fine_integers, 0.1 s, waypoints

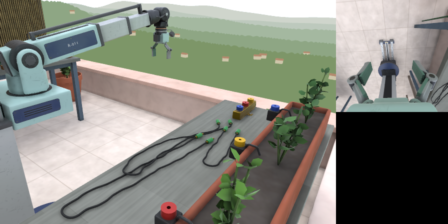R 734 -114 202, 0 0 -100, -2 -100 0, 96. Base. Camera -373 -1021 477, 73 56 -39, 61 -79 1
73407,-11414,20230,31414,-318,-3,9600,0,0,0

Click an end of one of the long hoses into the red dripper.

73420,-11412,20228,30790,-6237,-3,9600,-17,0,0
